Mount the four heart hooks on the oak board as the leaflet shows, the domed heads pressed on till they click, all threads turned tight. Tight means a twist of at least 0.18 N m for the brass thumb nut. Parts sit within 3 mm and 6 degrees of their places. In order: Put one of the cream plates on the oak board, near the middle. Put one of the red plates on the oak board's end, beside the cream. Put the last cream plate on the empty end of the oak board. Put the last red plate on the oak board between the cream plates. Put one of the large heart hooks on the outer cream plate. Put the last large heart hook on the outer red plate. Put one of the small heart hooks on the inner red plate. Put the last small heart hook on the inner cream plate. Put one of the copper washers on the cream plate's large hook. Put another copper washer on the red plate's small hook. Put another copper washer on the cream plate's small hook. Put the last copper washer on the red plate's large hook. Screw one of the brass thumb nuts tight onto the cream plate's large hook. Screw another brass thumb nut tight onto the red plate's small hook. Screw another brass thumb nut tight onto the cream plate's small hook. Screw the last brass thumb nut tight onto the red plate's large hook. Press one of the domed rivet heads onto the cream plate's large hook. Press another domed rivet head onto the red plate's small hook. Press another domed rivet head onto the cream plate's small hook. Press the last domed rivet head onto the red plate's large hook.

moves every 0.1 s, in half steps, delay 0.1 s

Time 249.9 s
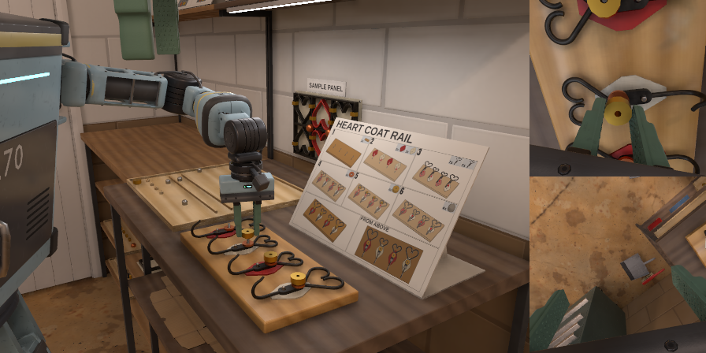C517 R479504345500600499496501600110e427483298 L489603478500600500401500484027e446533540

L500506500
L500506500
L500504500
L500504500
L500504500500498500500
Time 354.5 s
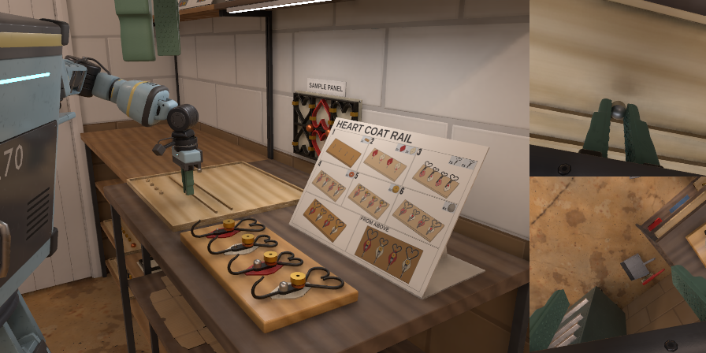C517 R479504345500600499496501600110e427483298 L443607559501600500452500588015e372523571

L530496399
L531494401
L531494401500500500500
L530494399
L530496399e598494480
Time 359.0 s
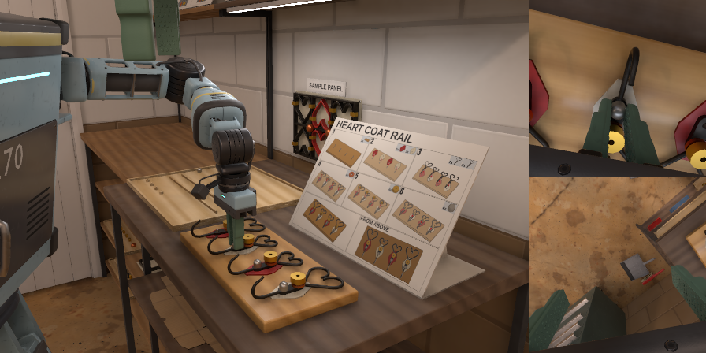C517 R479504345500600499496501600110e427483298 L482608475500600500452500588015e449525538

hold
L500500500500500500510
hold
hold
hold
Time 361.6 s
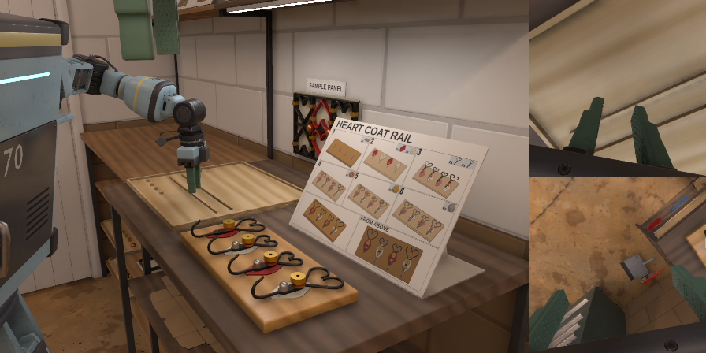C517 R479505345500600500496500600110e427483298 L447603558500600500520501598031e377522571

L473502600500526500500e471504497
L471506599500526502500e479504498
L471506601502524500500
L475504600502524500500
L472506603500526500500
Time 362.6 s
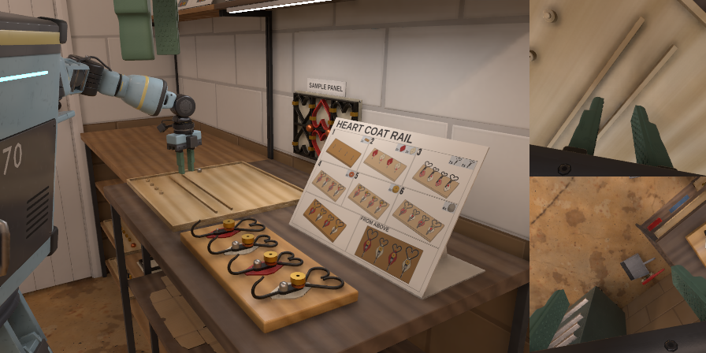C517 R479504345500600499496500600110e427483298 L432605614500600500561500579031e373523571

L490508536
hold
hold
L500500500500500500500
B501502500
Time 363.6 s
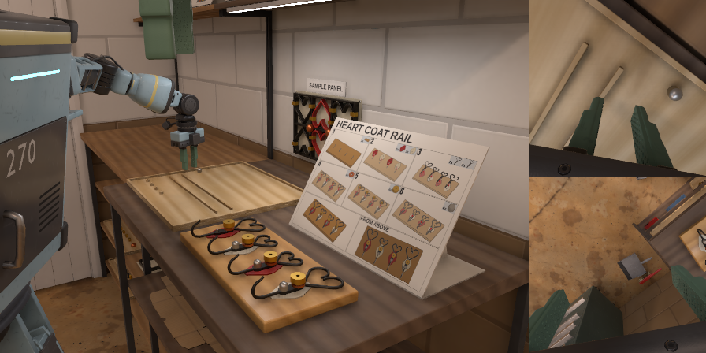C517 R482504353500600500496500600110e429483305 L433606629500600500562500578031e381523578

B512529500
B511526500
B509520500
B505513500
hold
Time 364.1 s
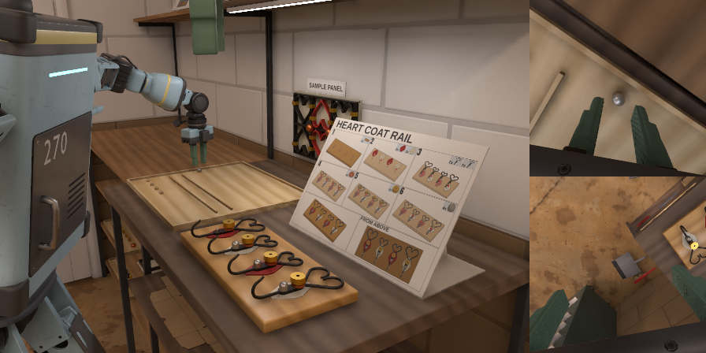C517 R487504368500600499496501600110e435483320 L439607643500600500562500578031e387523593

hold
hold
hold
hold
hold
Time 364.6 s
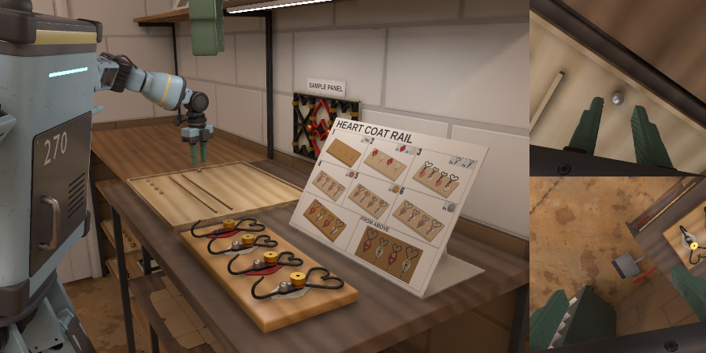C517 R487504368500600500496500600110e435483321 L439606643500600500562500578031e387523594

hold
hold
hold
hold
L500514500
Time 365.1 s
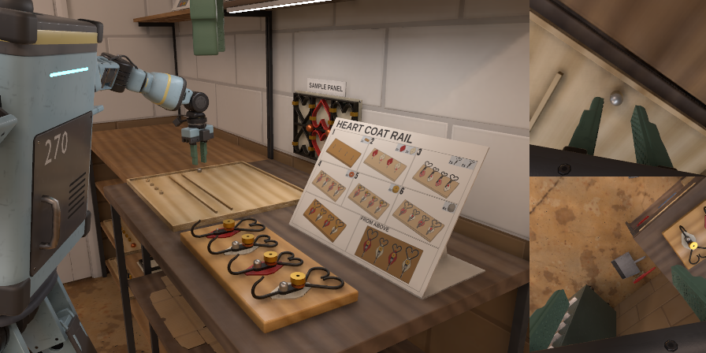C517 R487504368500600499496501600110e435483321 L439606643500600500562500578031e387523594

L500526498500502500500
L500530498
L500528498
L500518500
L500508500
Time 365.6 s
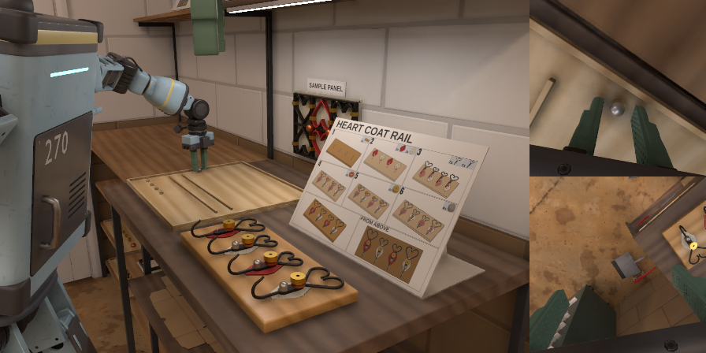C517 R487504368500600499496501600110e435483321 L439613643500600500563500578031e390523594

hold
L500500500
L500500500500500500476
hold
hold
hold
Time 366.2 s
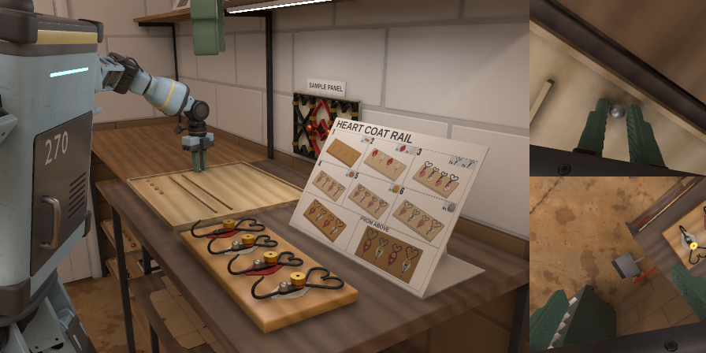C517 R487504368500600499496501600110e435483321 L439613643500600500563500578015e391523594

hold
hold
L503490483
L507482460500498500500
L512482431500490500500
L517488405500480500500
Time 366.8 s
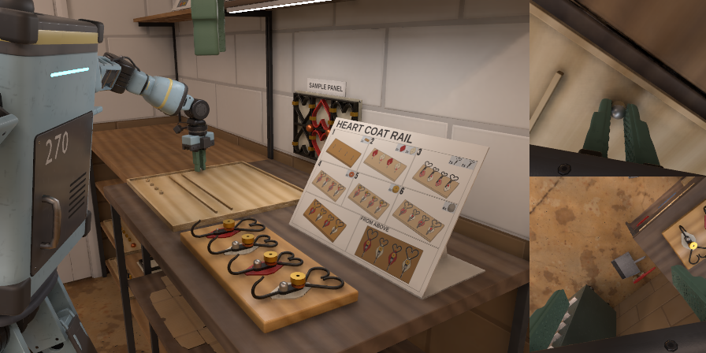C517 R487504368500600499496501600110e435483321 L440612639500600500563500578015e386523594

L520494395500474500500
L521496393498472500500e473502497
L521496393498472500500e483504497
L521494393498472500500e494502499
L519496393498470500500
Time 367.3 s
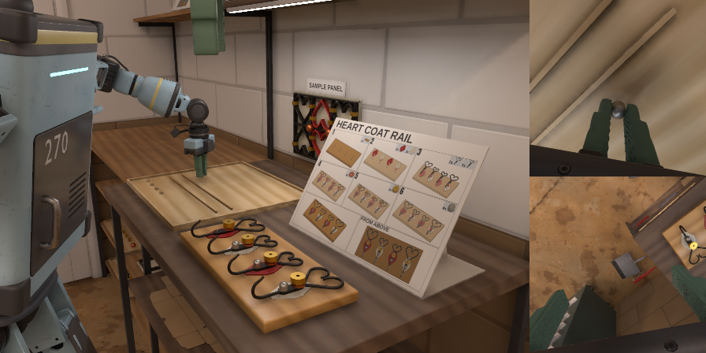C517 R487504368500600499496501600110e435483321 L445609614500600501545499589015e377523593

L522494394498470500500
L521498393498472500500
L523496392500472500500
L521494393500472500500
L521494393498470500500
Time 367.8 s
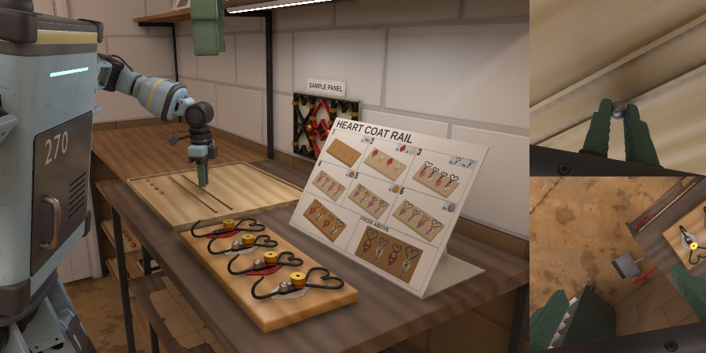C517 R487504368500600499496501600110e435483321 L451608581500600501517499599015e382522594

L522496394498470500500
L522496394500472500500
L521496393500472500500
L521496393500472500500e590498490
L521496393500470500500
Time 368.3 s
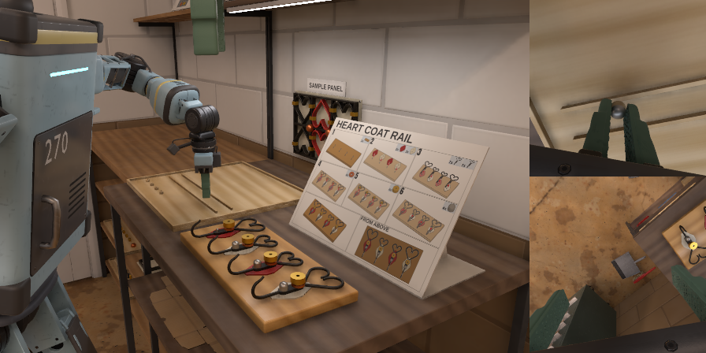C517 R487504368500600499496501600110e435483321 L457607552500600500490500600015e399523594

L524494394500470498500
L521496393498472500500
L521494393498472500500
L522494394500472500500e604504445
L520496399500474498500e597504440
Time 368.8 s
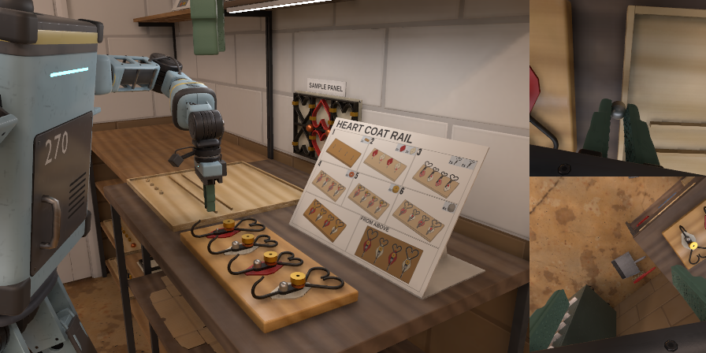C517 R487504368500600499496501600110e435483321 L463605522500600500464500593015e428524585

L518496418500484498500e574506446
L510498441498494500500e550508460
L504496469498498500500
L501500492
hold
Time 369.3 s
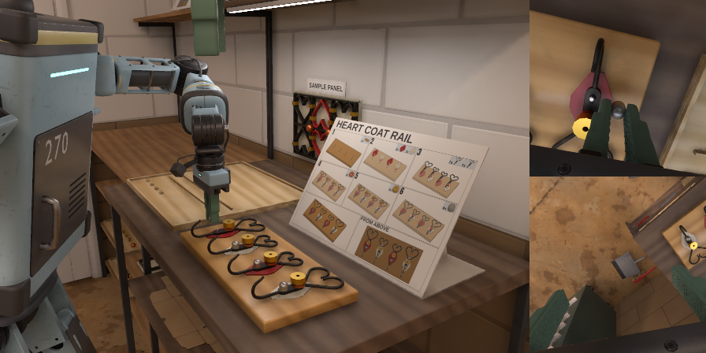C517 R487505368500600499496501600110e435483321 L466605502500600500452500588015e446525573

hold
L508502488
L516504477
L517506472
L516506475
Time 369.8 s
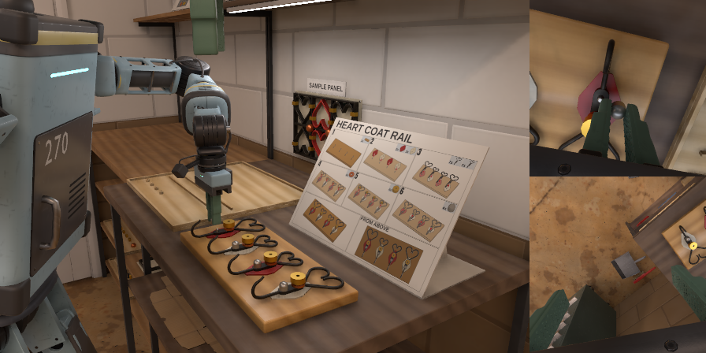C517 R487504368500600499496501600110e435483321 L468605500500600500452500588015e448526570

L507504484
hold
L500500500
hold
hold
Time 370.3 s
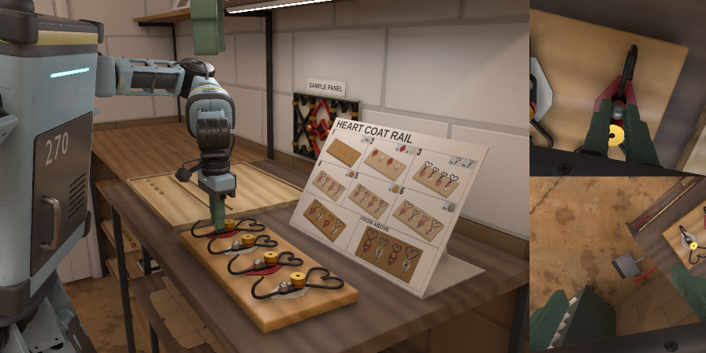C517 R487504368500600499496501600110e435483321 L470606497500600500452500588015e451527567

hold
L500502500
L500504500
L500506500
L500506500
L500506500
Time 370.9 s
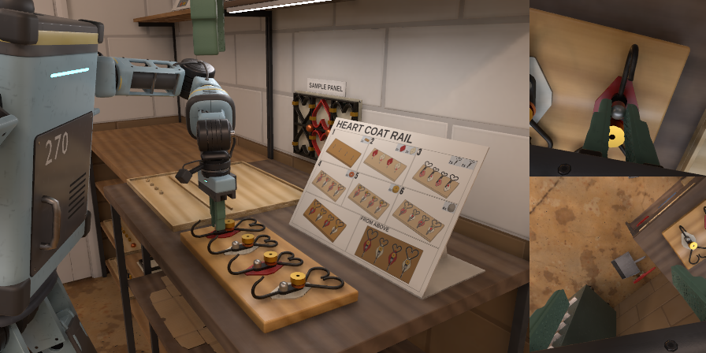C517 R487504368500600499496501600110e435483321 L470606497500600500452500588015e451527567

L500510500
L500512500
L500514500
L500516500
L502510502
L502510502
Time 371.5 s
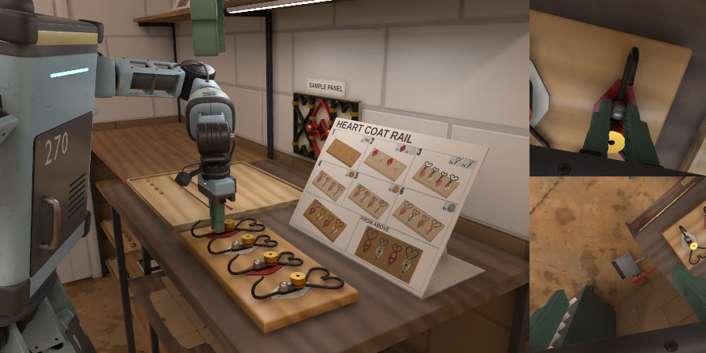C517 R487505368500600499496501600110e435483321 L470608496500600500452500588015e451528567

L502514502
hold
L502500500
hold
hold
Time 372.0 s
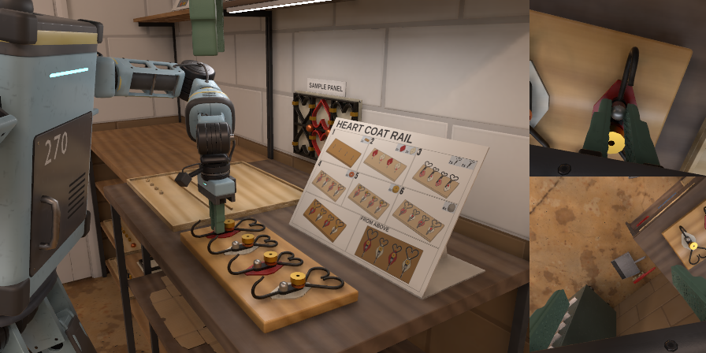C517 R487505368500600499496501600110e435483321 L470608496500600500452500588015e451528567

hold
hold
hold
L502500500500500500510
hold
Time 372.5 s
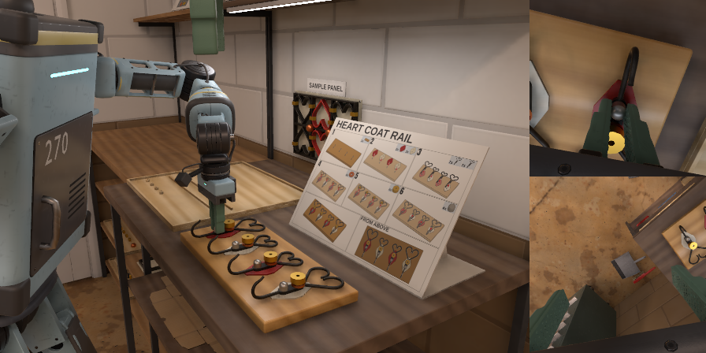C517 R487504368500600499496501600110e435483321 L470608496500600500452500588015e451528567

hold
hold
L500492502
L500470502
L501454496500500500540
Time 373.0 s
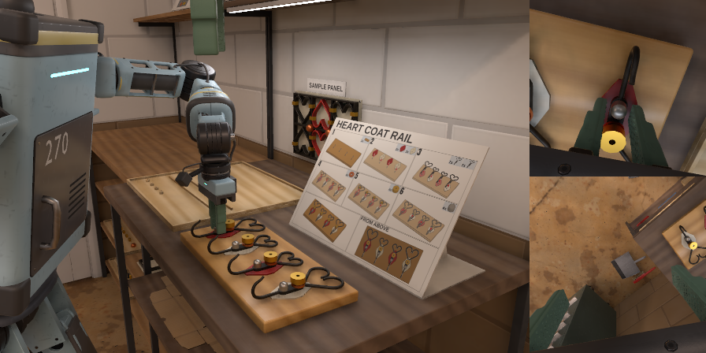C517 R487504368500600499496501600110e435483321 L470608496500600500452500588025e451528567

L501454486500500500540
L505456473500500500540
L510452455500500500534
L514446445e537470455
L514446441e538468450
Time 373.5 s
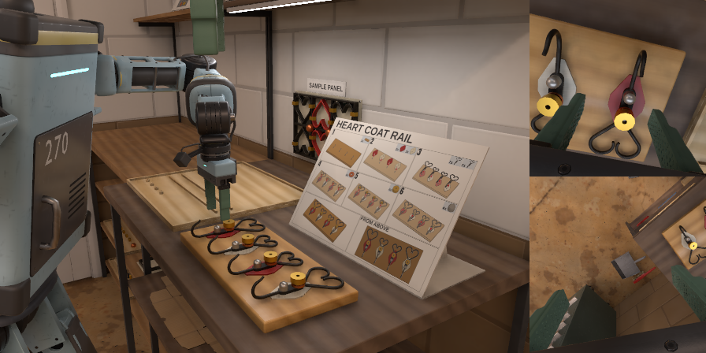C517 R487504368500600499496501600110e435483321 L472595491500600500452500588075e455522564

L512450445
L509464460
L508474474
L502488487
hold
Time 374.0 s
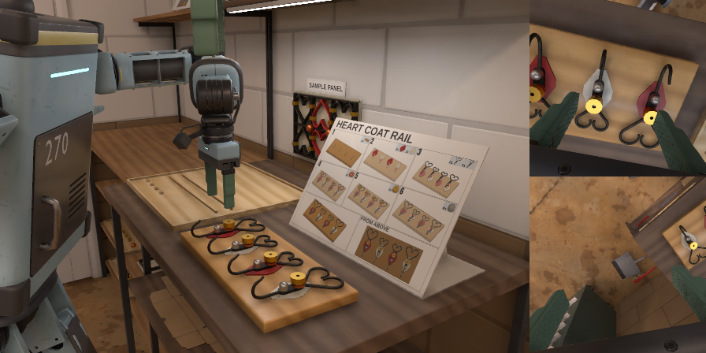C517 R487504368500600499496501600110e435483321 L475583478500600500452500588080e462516553

hold
hold
hold
hold
hold
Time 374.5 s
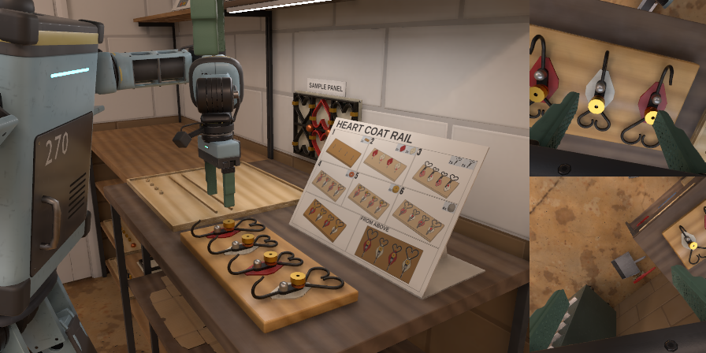C517 R487504368500600499496501600110e435483321 L475583478500600500452500588080e462516553

hold
hold
hold
hold
hold
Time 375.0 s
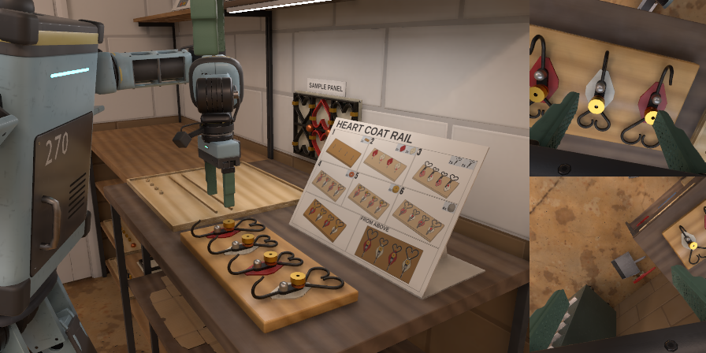C517 R487504368500600499496501600110e435483321 L475583478500600500452500588080e462516553

done
